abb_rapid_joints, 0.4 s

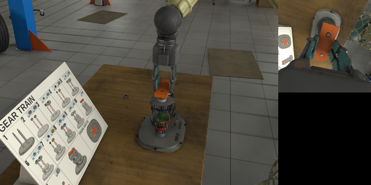R joints 143 14 44 105 -40 -60 -26, 666 20 202, 0 1 -100, -99 16 0, 42. Torso joints 511. Base. Camera 656 968 688, 9 -87 -48, -99 -11 1
MoveAbsJ [142.7,13.9,43.9,105.4,-39.8,-59.7,-25.8], vmax, fine, tool0;
g_MoveTo 41.7;
Set_torso [511.0];
Set_base [0.0,0.0,0.0];

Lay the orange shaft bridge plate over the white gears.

MoveAbsJ [142.5,13.7,43.8,105.4,-39.9,-59.3,-25.7], vmax, fine, tool0;
g_MoveTo 29.0;
Set_base [0.1,0.0,0.0];
